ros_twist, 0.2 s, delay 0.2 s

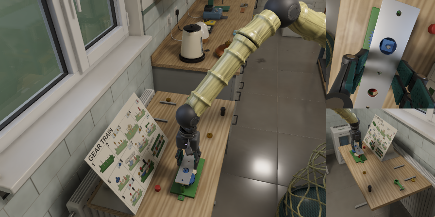R 830 131 95, 0 0 -100, 95 -31 0, 54. Camera 874 882 924, 5 -80 -60, -100 -1 -6

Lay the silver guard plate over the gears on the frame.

twist: {linear: {x: 0.003, y: 0.001, z: -0.027}, angular: {x: 0.00, y: 0.00, z: 0.00}}
gripper: {position: 0.042}
